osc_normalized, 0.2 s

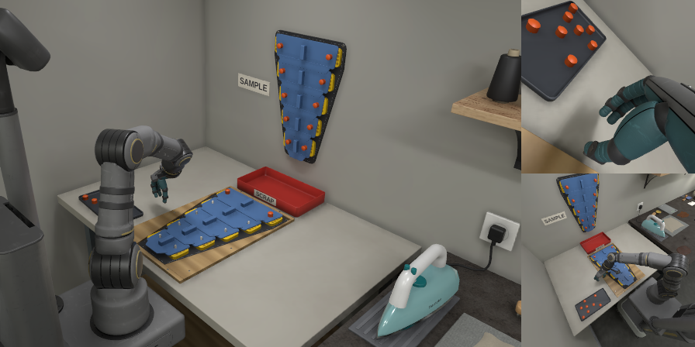R 389 288 58, 0 -1 -100, 15 99 -1, 33, tips 12 16 105, 18 62 105, 4 62 105. Base. Camera -379 -830 809, 66 60 -44, 69 -73 4

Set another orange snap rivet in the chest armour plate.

[-0.205, 0.290, -0.016, 0.007, -0.008, 0.100, 0.18, 0.000, 0.000, 0.000, 0.000, 0.000, 0.000, 0.000, 0.000, 0.000, 0.000, 0.000, 0.000]
